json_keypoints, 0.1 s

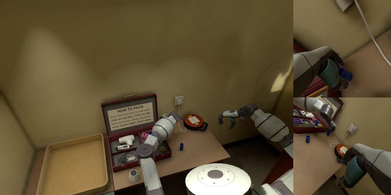R 709 -520 226, 1 0 -100, 90 44 1, 58, tips 22 19 153, 30 97 155, 5 97 155. L 1013 -111 62, 8 16 -98, -99 -11 -10, 57, tips 21 -19 153, 30 -96 155, 6 -96 155. Base. Camera -149 355 1249, 80 -21 -57, -27 -96 -3
{"right": {"points": [707.7, -520.2, 345.9, 674.2, -537.0, 225.5, 744.1, -503.2, 226.4], "thumb": [21.6, 18.7, 153.5], "index": [29.9, 96.7, 154.6], "middle": [5.4, 96.7, 154.8]}, "left": {"points": [1002.4, -130.8, 180.3, 974.6, -115.5, 58.4, 1050.5, -107.3, 66.3], "thumb": [21.0, -19.2, 153.4], "index": [30.3, -96.3, 155.1], "middle": [5.6, -96.4, 154.5]}, "base": [0.0, 0.0, 0.000]}

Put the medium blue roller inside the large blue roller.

{"right": {"points": [708.0, -520.0, 345.5, 674.4, -536.9, 225.1, 744.3, -503.1, 226.0], "thumb": [21.7, 18.8, 153.5], "index": [29.8, 96.8, 154.6]}, "left": {"points": [1010.1, -113.8, 185.9, 974.5, -111.3, 65.2, 1051.1, -109.9, 66.9], "thumb": [21.0, -18.9, 153.4], "middle": [5.6, -96.2, 154.5]}, "base": [0.0, -0.2, 0.000]}
